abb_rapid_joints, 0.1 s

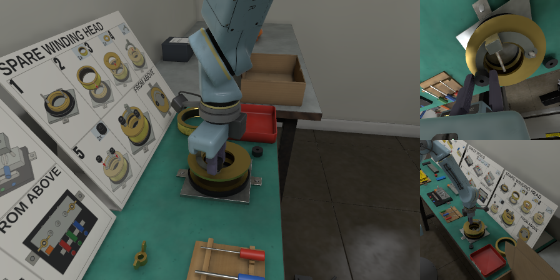R joints 19 36 -26 115 16 42 122, 420 -283 855, 0 1 -100, -26 -96 -1, 27. Torso joints 472. Camera 370 122 1171, 13 -82 -56, -99 -16 -1
MoveAbsJ [18.9,35.9,-26.1,114.6,15.9,41.6,121.8], vmax, fine, tool0;
g_MoveTo 26.7;
Set_torso [472.2];

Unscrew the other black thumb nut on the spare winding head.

MoveAbsJ [20.9,35.6,-23.0,114.1,12.7,41.1,113.4], vmax, fine, tool0;
g_MoveTo 0.1;
